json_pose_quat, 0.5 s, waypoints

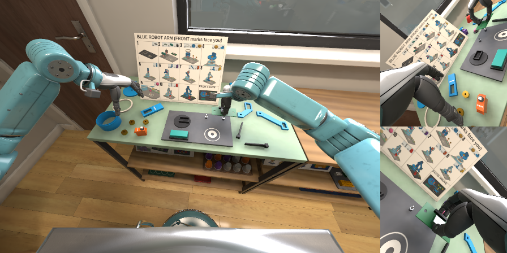R 555 -142 891, -1 0 -100, 99 -10 -1, 31, tips 16 21 124, 21 67 126, 4 67 125. L 531 230 941, -1 0 -100, -86 50 1, 96, tips 15 12 123, 21 -106 124, 4 -106 125. Base. Camera 175 1 1274, 59 0 -80, 1 -100 0
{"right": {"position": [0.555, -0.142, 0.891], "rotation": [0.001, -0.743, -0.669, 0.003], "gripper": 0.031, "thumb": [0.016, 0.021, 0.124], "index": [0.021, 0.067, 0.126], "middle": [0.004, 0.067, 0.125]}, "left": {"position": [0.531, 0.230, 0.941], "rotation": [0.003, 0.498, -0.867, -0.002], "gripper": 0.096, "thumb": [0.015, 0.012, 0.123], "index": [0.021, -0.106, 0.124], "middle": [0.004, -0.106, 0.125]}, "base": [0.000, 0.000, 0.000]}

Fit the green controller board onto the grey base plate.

{"right": {"position": [0.567, -0.112, 0.863], "rotation": [0.000, -0.745, -0.667, 0.000], "gripper": 0.016, "thumb": [0.018, 0.041, 0.119], "index": [0.021, 0.054, 0.122], "middle": [0.004, 0.061, 0.123]}, "left": {"position": [0.530, 0.230, 0.941], "rotation": [0.004, 0.502, -0.865, -0.001]}}
